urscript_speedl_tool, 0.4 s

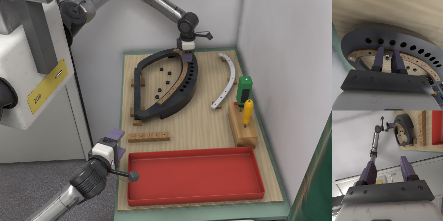R -162 841 742, 37 14 92, -5 99 -13, 60. L 76 990 1381, 0 100 0, 5 0 -100, 22. Base. Camera 1084, -1 69 72, 100 2 0

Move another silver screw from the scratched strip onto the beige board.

speedl(in_tool([0.000, 0.000, 0.000, 0.00, 0.00, 0.00]), a=5) # right
rq_move(93) # right
speedl(in_tool([0.002, 0.000, 0.019, 0.00, -0.01, 0.00]), a=5) # left
rq_move(196) # left
set_base([0.000, 0.000, 0.000])
